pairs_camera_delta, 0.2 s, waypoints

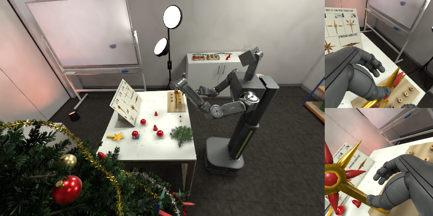R 216 -129 1313, -83 46 -32, -52 -43 74, 28, tips 13 19 104, 20 59 105, 5 60 105, -8 33 56, -18 33 50. L 117 -196 1139, 40 -2 92, 91 13 -39, 27, tips 12 -20 105, 20 -59 105, 5 -58 105, -8 -34 55, -18 -33 50. Base. Camera 1916, -7 -75 -66

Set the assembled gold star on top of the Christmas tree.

R: position x=+1 y=+0 z=+2 rotation rx=+6.7 ry=-1.7 rz=+4.2 grip=+1 thumb thumb_x=+0 thumb_y=+0 thumb_z=+0 index index_x=+0 index_y=+0 index_z=+0 middle middle_x=+0 middle_y=+0 middle_z=-1 ring ring_x=+0 ring_y=+1 ring_z=-1 little little_x=+0 little_y=+0 little_z=+0 | L: position x=-13 y=-6 z=+7 rotation rx=-4.3 ry=-3.0 rz=+7.6 grip=+1 thumb thumb_x=+0 thumb_y=+0 thumb_z=+0 index index_x=+0 index_y=+0 index_z=+0 middle middle_x=+0 middle_y=-1 middle_z=+0 ring ring_x=+0 ring_y=+0 ring_z=+0 little little_x=+0 little_y=+0 little_z=+0 | base forward=+0 left=+0 turn_left=+0.0
